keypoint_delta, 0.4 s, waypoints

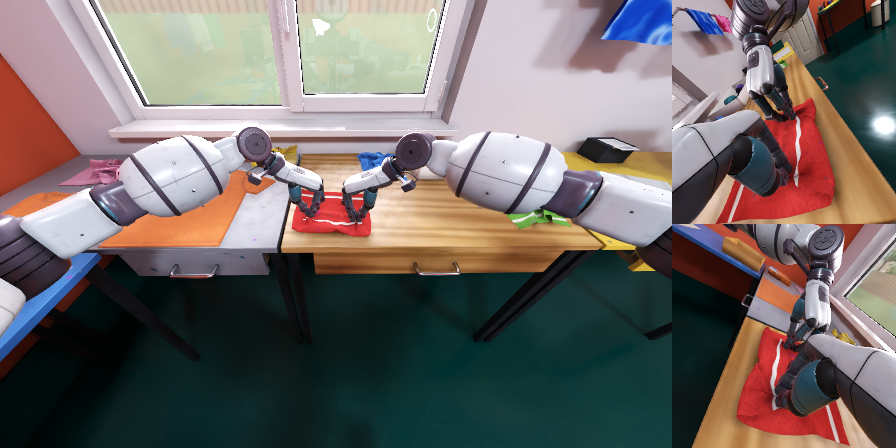R 59 435 521, -6 100 2, -95 -7 32, 0, tips 21 48 154, 30 63 155, 6 61 155. L -79 437 544, 5 100 2, -97 6 -23, 0, tips 15 -50 151, 27 -60 154, 5 -61 154. Base. Head 0 42. Camera 1221, 0 67 74, 100 0 0

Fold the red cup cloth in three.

R498502503506501498506502498t503527489i499484493m501492496 L503501503493500497493501497t508480493i502514494m501506497 B500500500
